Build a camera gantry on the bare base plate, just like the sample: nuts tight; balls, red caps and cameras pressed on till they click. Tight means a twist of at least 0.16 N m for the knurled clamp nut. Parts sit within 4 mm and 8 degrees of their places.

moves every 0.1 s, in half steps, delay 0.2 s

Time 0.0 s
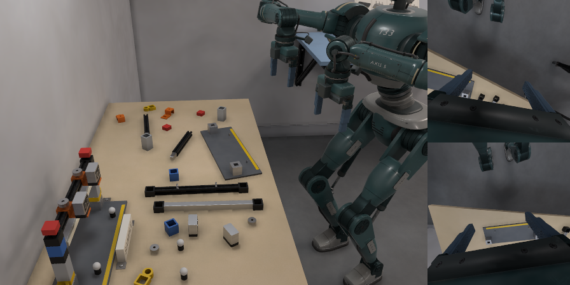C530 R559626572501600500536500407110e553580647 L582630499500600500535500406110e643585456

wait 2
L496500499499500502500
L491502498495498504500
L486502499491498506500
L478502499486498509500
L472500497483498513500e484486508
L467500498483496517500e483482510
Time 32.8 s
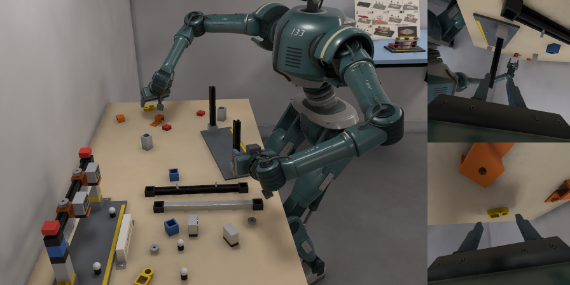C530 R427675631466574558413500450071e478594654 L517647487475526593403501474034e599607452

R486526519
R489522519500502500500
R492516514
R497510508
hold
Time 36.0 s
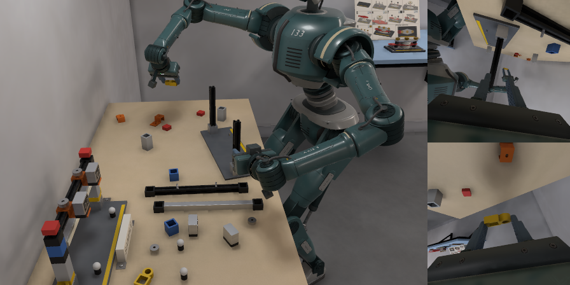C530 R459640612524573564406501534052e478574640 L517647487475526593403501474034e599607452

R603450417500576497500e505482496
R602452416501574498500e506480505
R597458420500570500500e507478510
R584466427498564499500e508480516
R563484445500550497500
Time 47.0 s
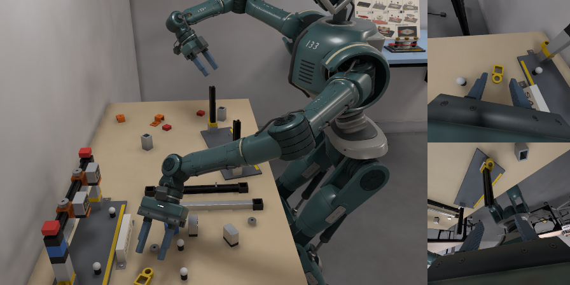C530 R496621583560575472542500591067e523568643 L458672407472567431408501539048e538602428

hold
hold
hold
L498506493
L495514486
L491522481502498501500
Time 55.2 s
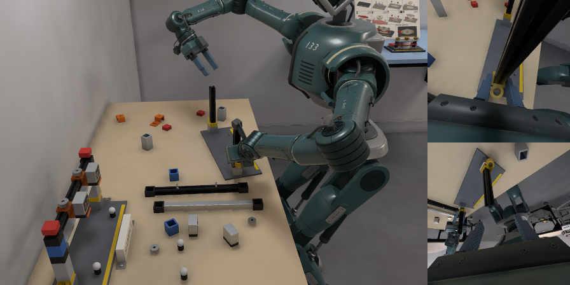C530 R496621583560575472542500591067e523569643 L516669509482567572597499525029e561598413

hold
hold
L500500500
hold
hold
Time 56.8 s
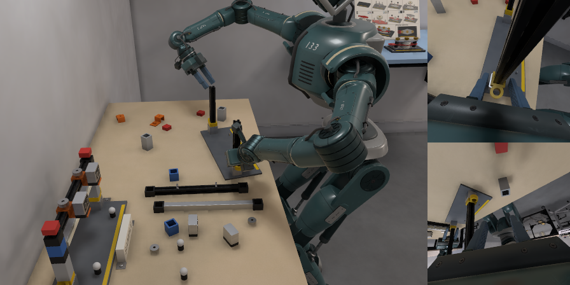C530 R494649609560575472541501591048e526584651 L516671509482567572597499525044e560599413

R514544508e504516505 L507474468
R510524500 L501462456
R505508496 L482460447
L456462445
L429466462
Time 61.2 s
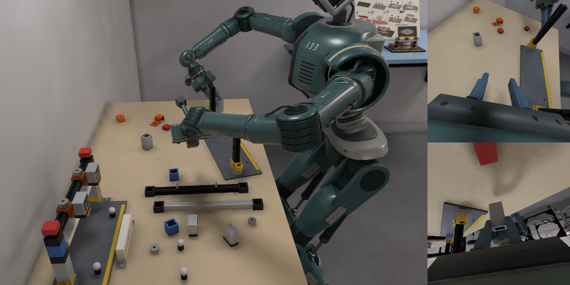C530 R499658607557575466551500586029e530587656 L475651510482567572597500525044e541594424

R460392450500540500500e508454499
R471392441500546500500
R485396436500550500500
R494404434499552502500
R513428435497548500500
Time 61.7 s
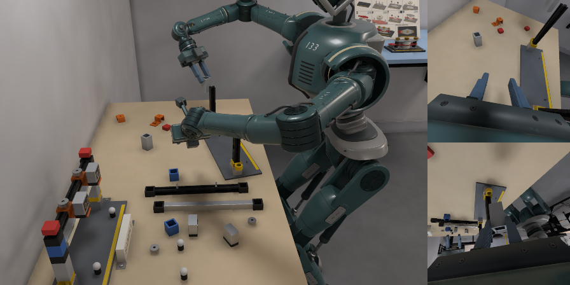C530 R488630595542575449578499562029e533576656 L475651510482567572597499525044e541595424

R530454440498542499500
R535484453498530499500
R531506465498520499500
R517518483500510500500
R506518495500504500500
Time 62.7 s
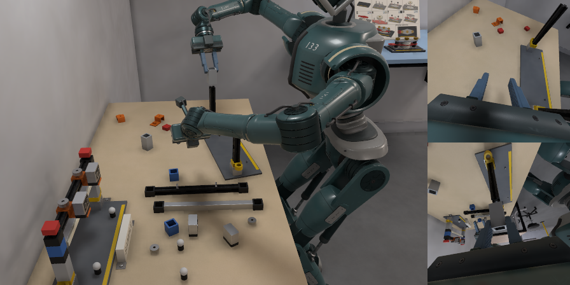C530 R496619578518575436596500527029e542574662 L475651510482567572597499525044e541595424

R500502500
R500506500
R500510500
R500510500
R502510501
R502510501503500500500
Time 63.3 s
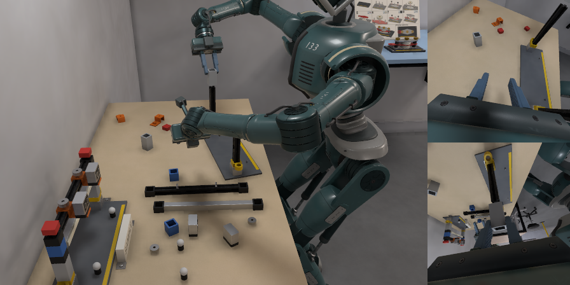C530 R496621578518575436596500527029e542575663 L475651510482567572597500525044e541594424

R500510500
R500508500500500500500
R500508500
R500508500
R500508500
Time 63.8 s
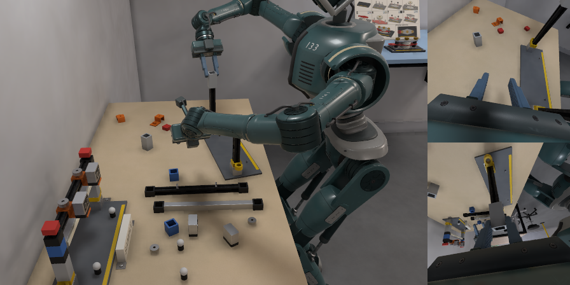C530 R496623578518575437596499527029e542575663 L475651510482567572597500525044e541594424

R500508500
R500506500
hold
hold
R499500502
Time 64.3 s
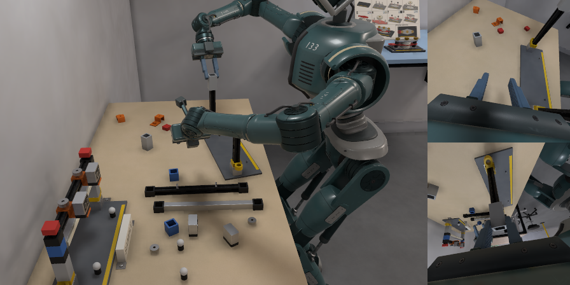C530 R496625578518575437596499527029e542576663 L475651510482567572597500525044e541594424

hold
R500508500e500496500
R500520500e497498498
R500540500
R500562500
R500576500
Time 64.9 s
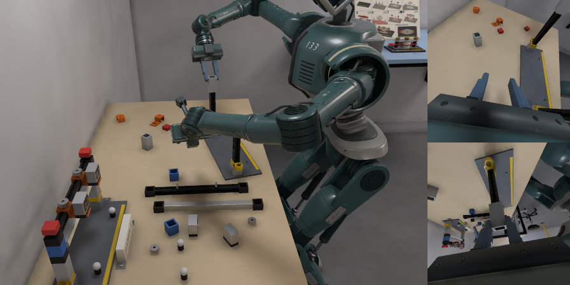C530 R496630578518575437596499527029e541576662 L475651510482567572597500525044e541594424

R500582500
R500582500
R500580500
R499570502
R500554503
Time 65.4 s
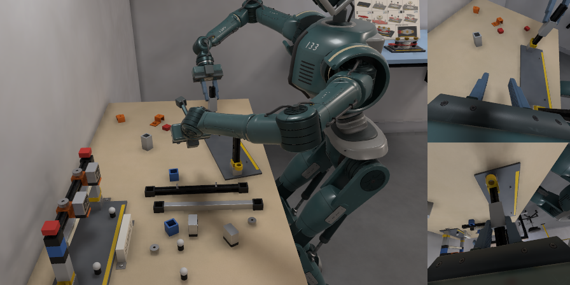C530 R496651578518575437596499527029e537584661 L475651510482567572597500525044e541594424

R502536501
R500520500
R500508500
R500504500
hold
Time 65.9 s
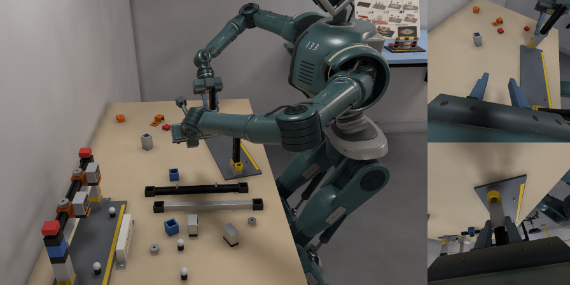C530 R496660578518575436596499527029e536587660 L475651510482567572597500525044e541594424

hold
R500500500500500500500
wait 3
R500500500500500500515 L490502513500494500500
L478506526500484500504
L460514547498472499500
L448516561497464500500
L456512552499470502500
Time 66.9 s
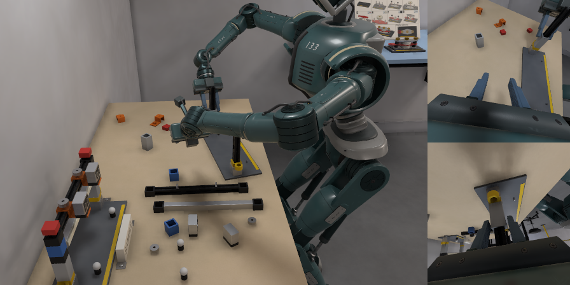C530 R496660578518575436596499527044e536587660 L472652514476567570594499533048e536592428

L472506531500480500500
L480504520500486500500
L482504521500488500500
L482506521500488500500
L482506521500488500500e473444560
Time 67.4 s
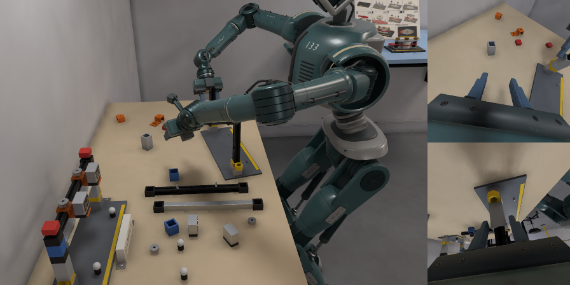C530 R496660578518575436596499527044e536587660 L463655524462568563585500552048e527583440

L483506523500488500500e474432573
L492508531500492497500e481488539
L488508526498490499500e495578479
L459512529497474500500e491618486
Re502500501 L431518546499458502500e475602541
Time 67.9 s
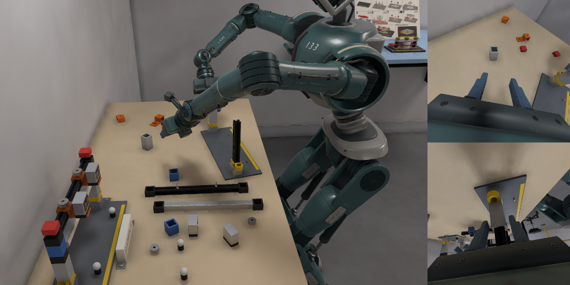C530 R496659579518575436596499527044e536587660 L460657532457569559580499560048e522582448

R498498506 L436524562499462502500
R496490512 L451524553499474502500
R488478523 L469520532500486500500
R477470535 L483514517502494501500
R456470549 L492508507
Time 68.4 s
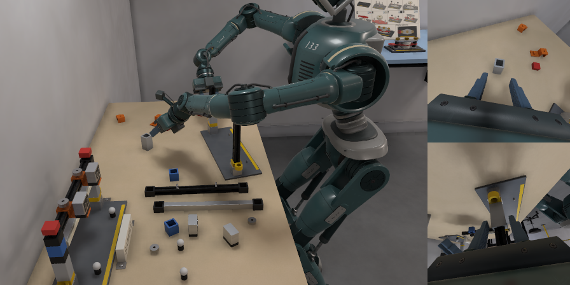C530 R495658580518575436596499527044e537586661 L445662544442569544561501579048e516599462

R436472557 L498502503
R423480557
R421490553
R436496540502500501500
R457498525
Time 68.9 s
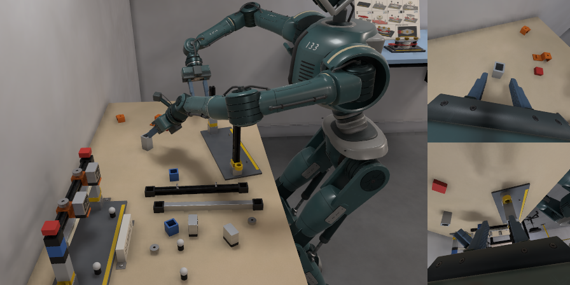C530 R480651594518575436596500527044e533586658 L444663545441569543560500580048e516600463

R478498513 L500500500
hold
R500500500500500500500
hold
hold
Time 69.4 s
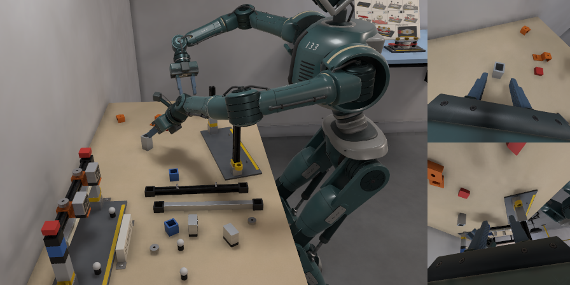C530 R472651599518575436596500527044e530587656 L444663545441569543560500580048e516600463

L495506504
L487514508
L478526516500502500500
L471534523
L469534522
L473530520
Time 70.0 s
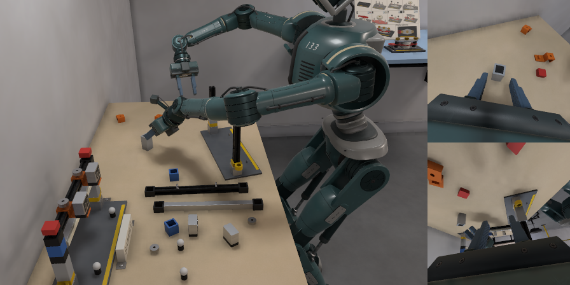C530 R472651599518575437596500527044e530587656 L439669548442569544560500580048e514603470

L480520513
L488514509
hold
L499502502
L498500499500500500460
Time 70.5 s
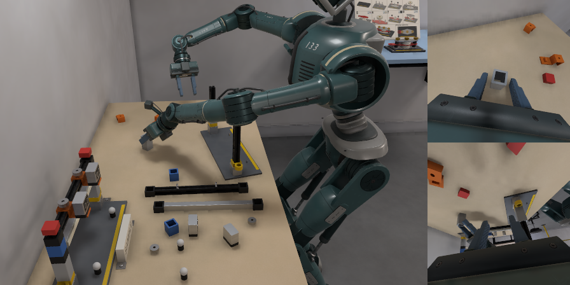C530 R472651599518575437596500527044e530587656 L435674552442569544560500580048e514607477

L498500499500500500460
L500500500500500500460
L500500500500500500462
hold
L500500500
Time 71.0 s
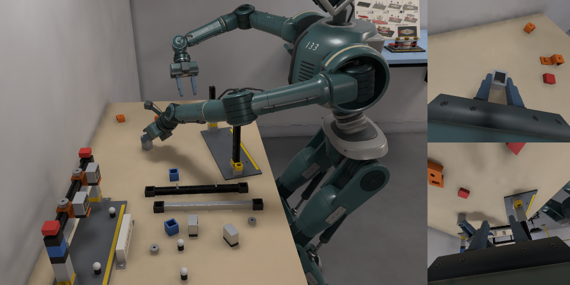C530 R472651599518575437596500527044e530587656 L435674552442569544560500580029e514607477

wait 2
L500490500
L503480500
L512462497500504500500e498464479
L529446491500508500500e499452462
L550432480500512500500
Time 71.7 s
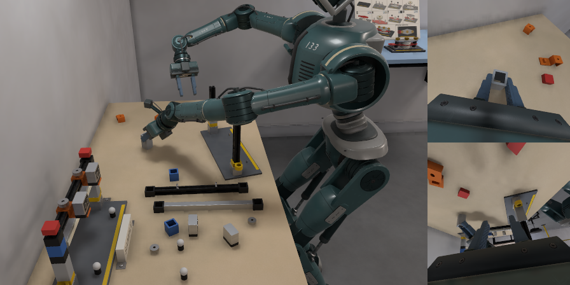C530 R472651599518575437596500527044e530587656 L435671551442569544561500580028e514604475

L573426472500516500500
L589422467498518499500
L598420465498522499500
L601420465501522498500e541436418
L600422462501522498500
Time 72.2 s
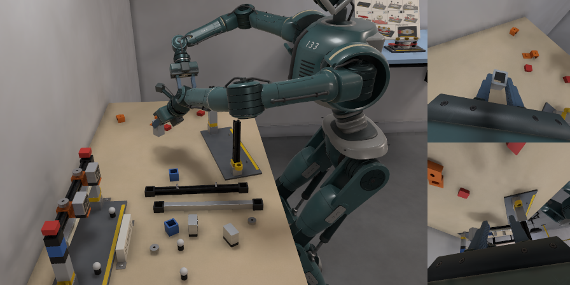C530 R472651599518575436596500527044e530587656 L453652545448569551570501571028e519589453

L601426458500524497500
L602430453498524499500
L603438445500526500500
L604444437501526498500
L601450431500526497500e595496421
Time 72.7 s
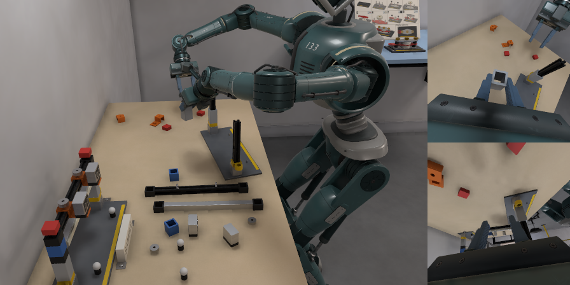C530 R472651599518575436596500527044e530587656 L480632533460569560584501555028e535577431

L600454429498526499500
L598458431500526500500
L589466437501524498500
L570484450501520498500
L548500466498514499500
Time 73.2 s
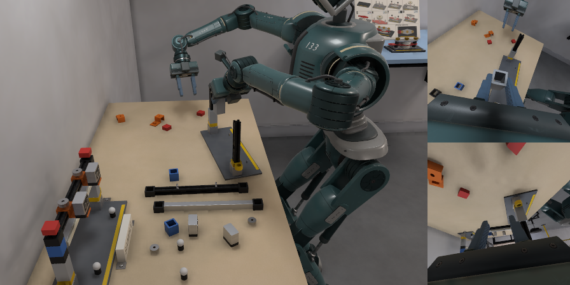C530 R472651599518575436596500527044e530587656 L507619515474568568594500535028e562581413

L526512482498508499500
L508514493
L501510498
hold
hold
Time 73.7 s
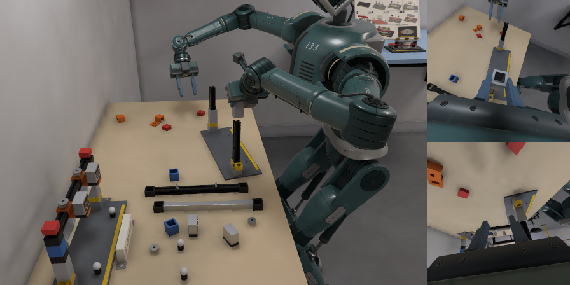C530 R472651599518575437596500527044e530587656 L515619509481569570596500526028e570584410

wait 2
L500502500
L500506500
L499510502
L497510500503500500500
L500508500
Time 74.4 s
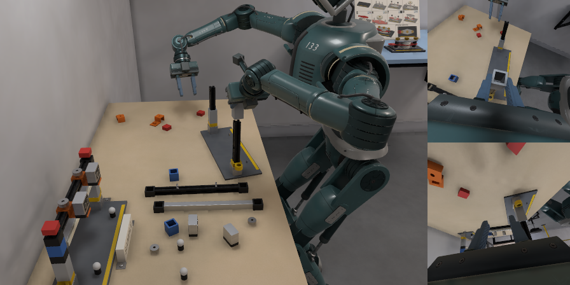C530 R472651599518575437596500527044e530587656 L515621509481569570596500526028e570585410

L500508500
L500508500
L500510500
L500510500
L500508500
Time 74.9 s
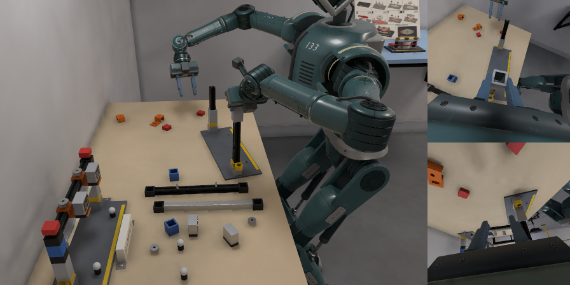C530 R472651599518575437596500527044e530587656 L515623509481568571596499526028e570586410

L500508500
L500508500
L500506500
hold
hold
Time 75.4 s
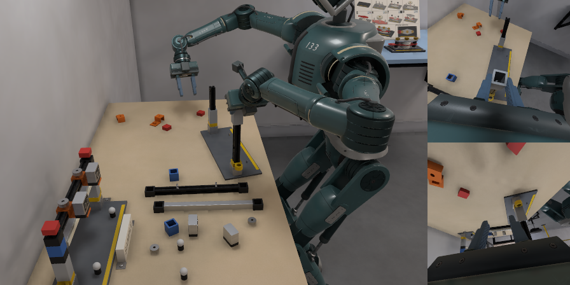C530 R472651599518575437596500527044e530587656 L515625509481568571596499526028e570586410

hold
L500514500
L500530500
L500552500e493508502
L500570500e490508503
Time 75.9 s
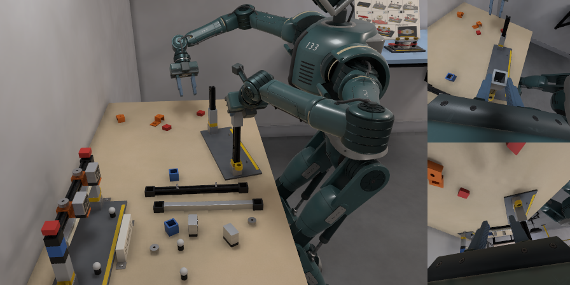C530 R472651599518575437596500527044e530587656 L515628509481568571596499526028e570587410

L501580498
L501582498
L500580500
L498576499
L501560498
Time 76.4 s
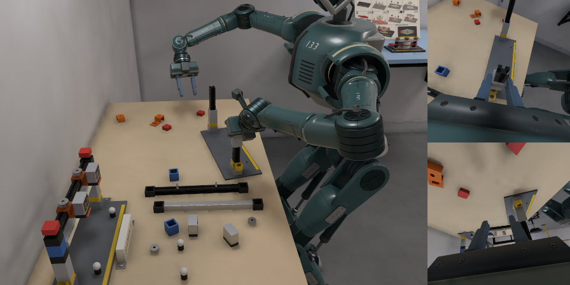C530 R472651599518575437596500527044e530587656 L515649509481568571596499526028e566591410

L501544498
L500528500
L498516499
hold
L501502498498500499500
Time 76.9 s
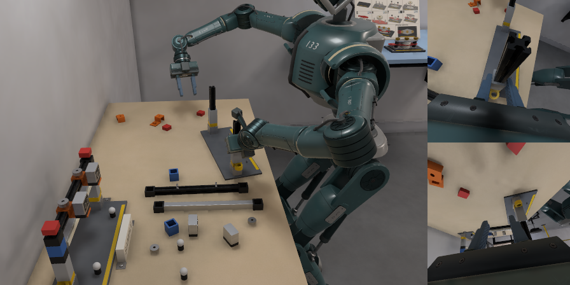C530 R472651599518575437596500527044e530587656 L515660509481568571596499526028e564595411

hold
hold
L500500500500500500500
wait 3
L500500500500500500515
hold
